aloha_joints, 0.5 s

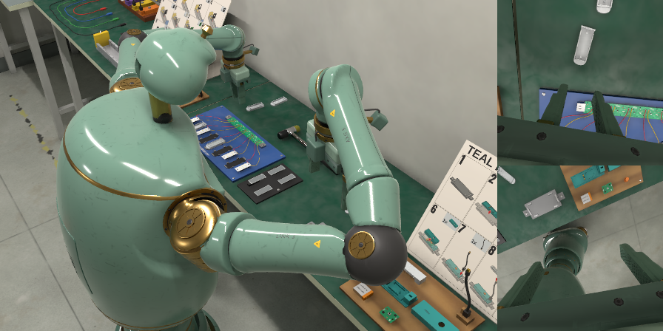R joints 130 54 -78 124 -108 139 -156, 346 -223 329, 0 0 -100, 0 -100 0, 110. L joints 96 80 -94 88 118 -94 40, 467 533 66, 6 -1 -100, 7 -100 2, 36. Torso joints 265. Base. Camera -102 -918 1041, 29 72 -63, 91 -41 -4
[1.679, 1.397, -1.634, 1.530, 2.059, -1.641, 0.699, 0.33, 2.274, 0.950, -1.364, 2.156, -1.879, 2.432, -2.731, 1.00, 0.265, 0.000, 0.000, 0.000]

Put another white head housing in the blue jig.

[1.700, 1.147, -1.706, 1.156, 2.126, -1.647, 0.542, 0.33, 2.279, 0.950, -1.363, 2.153, -1.878, 2.436, -2.734, 1.00, 0.263, 0.000, 0.000, 0.000]
